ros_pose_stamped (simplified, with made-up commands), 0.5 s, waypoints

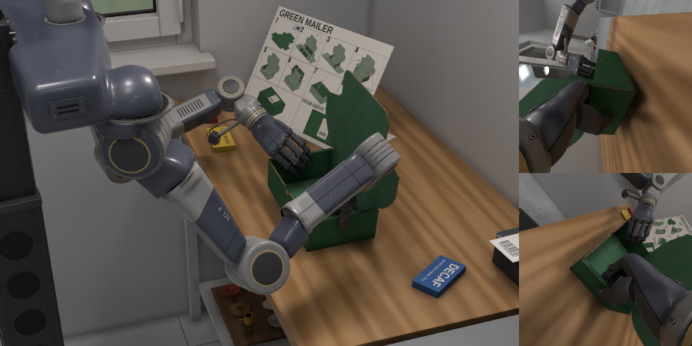R 517 -125 863, 14 2 -99, -14 99 0, 3, tips 17 35 125, 22 55 125, 4 52 123, -12 48 120, -28 53 110. L 533 109 862, 62 -31 -72, 22 95 -22, 6, tips 16 -36 123, 21 -56 123, 4 -58 123, -12 -61 121, -28 -65 109. Base. Camera -191 -1319 1769, 35 79 -50, 91 -41 0
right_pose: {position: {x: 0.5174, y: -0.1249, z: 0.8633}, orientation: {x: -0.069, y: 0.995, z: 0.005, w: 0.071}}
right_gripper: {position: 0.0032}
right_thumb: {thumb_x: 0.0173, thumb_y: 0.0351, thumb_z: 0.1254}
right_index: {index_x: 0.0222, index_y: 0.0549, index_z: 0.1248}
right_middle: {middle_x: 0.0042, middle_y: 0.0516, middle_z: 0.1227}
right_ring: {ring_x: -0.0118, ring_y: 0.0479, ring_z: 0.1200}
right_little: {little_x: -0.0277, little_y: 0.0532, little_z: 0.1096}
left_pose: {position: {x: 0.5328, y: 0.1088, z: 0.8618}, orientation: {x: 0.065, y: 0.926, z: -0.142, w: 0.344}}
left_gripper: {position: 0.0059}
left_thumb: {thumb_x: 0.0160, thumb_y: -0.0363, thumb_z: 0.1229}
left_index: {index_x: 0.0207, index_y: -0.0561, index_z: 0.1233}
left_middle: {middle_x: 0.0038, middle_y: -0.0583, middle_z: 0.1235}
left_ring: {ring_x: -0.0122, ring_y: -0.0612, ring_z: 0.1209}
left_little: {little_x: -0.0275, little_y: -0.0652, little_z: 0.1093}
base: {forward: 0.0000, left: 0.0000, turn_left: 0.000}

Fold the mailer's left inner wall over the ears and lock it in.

right_pose: {position: {x: 0.5169, y: -0.1253, z: 0.8625}, orientation: {x: -0.072, y: 0.995, z: 0.007, w: 0.068}}
right_gripper: {position: 0.0000}
right_thumb: {thumb_x: 0.0133, thumb_y: 0.0681, thumb_z: 0.1104}
right_index: {index_x: 0.0198, index_y: 0.0391, index_z: 0.1176}
right_middle: {middle_x: 0.0049, middle_y: 0.0465, middle_z: 0.1207}
right_ring: {ring_x: -0.0117, ring_y: 0.0459, ring_z: 0.1194}
right_little: {little_x: -0.0276, little_y: 0.0532, little_z: 0.1096}
left_pose: {position: {x: 0.5328, y: 0.1088, z: 0.8358}, orientation: {x: 0.065, y: 0.925, z: -0.152, w: 0.343}}
left_gripper: {position: 0.0000}
left_thumb: {thumb_x: 0.0164, thumb_y: -0.0477, thumb_z: 0.1195}
left_index: {index_x: 0.0210, index_y: -0.0544, index_z: 0.1230}
left_middle: {middle_x: 0.0043, middle_y: -0.0566, middle_z: 0.1238}
left_ring: {ring_x: -0.0122, ring_y: -0.0602, ring_z: 0.1209}
left_little: {little_x: -0.0284, little_y: -0.0632, little_z: 0.1092}
base: {forward: 0.0000, left: -0.0001, turn_left: 0.000}
